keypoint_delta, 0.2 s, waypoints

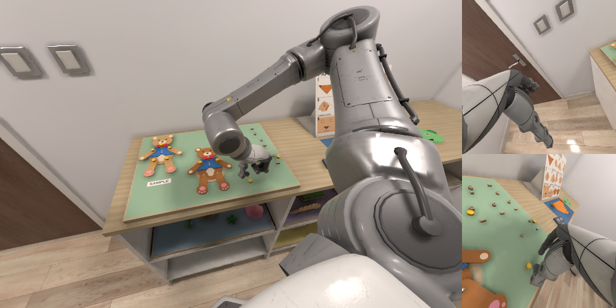R 72 433 382, -1 100 0, 88 0 47, 12, tips 16 31 122, 18 71 123, 7 47 80, -11 43 71. L -594 164 122, 0 100 0, 58 0 -82, 104, tips 9 10 133, 25 -112 135, 6 -113 135, -11 -113 131. Base. Head -35 42. Camera 499, 0 67 74, 100 0 0

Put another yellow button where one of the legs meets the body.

R499514501504500501496500497t500503500i500497500m500500499r500500499 L500500500 B500500500
